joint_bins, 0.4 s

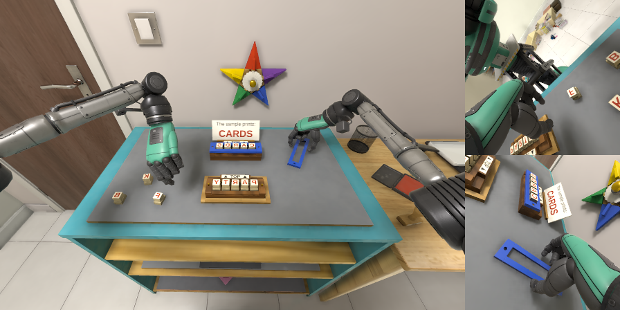R joints 69 28 -42 46 81 -74 -63, 659 -238 40, 2 -1 -100, 44 90 0, 34, tips 15 13 124, 15 81 125, 6 44 74, -10 40 66, -21 39 60. L joints 88 40 -81 80 115 -111 -139, 460 172 105, 2 -23 -97, 100 0 2, 20, tips 15 -22 124, 15 -72 126, 6 -43 74, -10 -40 66, -21 -39 60. Torso joints 238. Base. Head 1 36. Camera 145 2 474, 73 2 -69, 2 -100 0

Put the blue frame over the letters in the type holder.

124 126 130 125 129 133 123 90 128 128 128 128 128 128 128 128 128 128 128 128 128 128 128 128 128 128 128 128 128 128 54 128 128 128 128 128 128 128 128 128 128 128 128 128 128 128 128 128 128 128 128 128
